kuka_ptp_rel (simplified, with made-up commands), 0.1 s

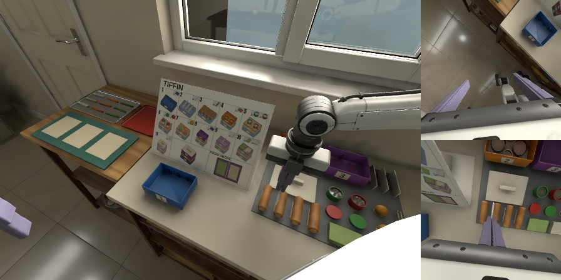R joints 109 78 -125 128 80 -75 100, 335 -344 110, 2 -4 -100, -76 -65 1, 2. L joints -29 130 41 122 -58 76 -129, 362 251 295, 0 0 -100, 0 -100 0, 128. Torso joints 393. Base. Head -24 44. Camera 145 -33 586, 66 -29 -70, -41 -91 0

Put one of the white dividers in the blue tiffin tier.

R: PTP_REL {A1 -1.25, A2 -5.32, A3 1.38, A4 -1.78, A5 1.23, A6 0.90, A7 3.22}
R: GRIP(0.3)
